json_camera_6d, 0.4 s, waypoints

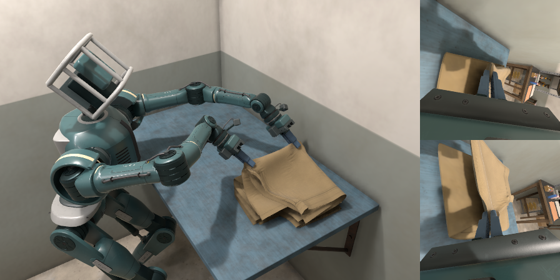R 144 85 1251, 76 64 12, 33 -23 -92, 5. L 326 19 1336, 65 76 5, 33 -22 -92, 6. Base. Camera 917, -5 -83 -56
{"right": {"position": [0.144, 0.085, 1.251], "rotation": [0.558, -0.735, 0.385, 0.333, -0.227, -0.915], "gripper": 0.005}, "left": {"position": [0.326, 0.019, 1.336], "rotation": [0.684, -0.613, 0.395, 0.333, -0.219, -0.917], "gripper": 0.006}, "base": [0.000, 0.000, 0.000]}

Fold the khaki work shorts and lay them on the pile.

{"right": {"position": [0.143, 0.080, 1.259], "rotation": [0.537, -0.743, 0.400, 0.351, -0.235, -0.907], "gripper": 0.000}, "left": {"position": [0.323, 0.011, 1.347], "rotation": [0.665, -0.622, 0.413, 0.351, -0.228, -0.908], "gripper": 0.000}, "base": [0.000, 0.000, 0.000]}
